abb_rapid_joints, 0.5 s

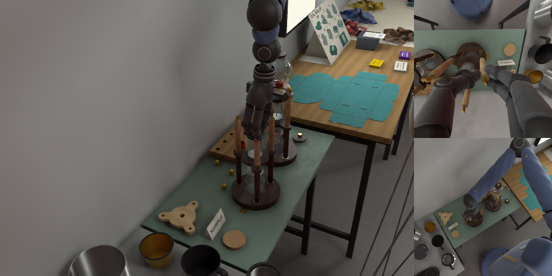R joints 97 14 -113 120 -66 -9 109, 570 64 272, 7 5 -100, 10 99 6, 6, tips 0 -15 176, 15 12 178, -15 14 178. Torso joints 934. Base. Camera 163 998 946, 44 -70 -56, -87 -50 -7
MoveAbsJ [97.3,14.1,-113.4,119.8,-65.8,-8.9,109.3], vmax, fine, tool0;
g_MoveTo 5.7;
Set_thumb [0.0,-15.1,176.5];
Set_index [15.2,12.2,178.1];
Set_middle [-15.2,14.0,178.3];
Set_torso [934.5];
Set_base [0.0,0.0,0.0];

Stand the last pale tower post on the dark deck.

MoveAbsJ [95.6,14.1,-114.2,119.1,-65.1,-10.9,108.4], vmax, fine, tool0;
g_MoveTo 0.0;
Set_thumb [0.0,-8.3,173.5];
Set_index [15.2,8.0,176.7];
Set_middle [-15.2,6.6,175.7];
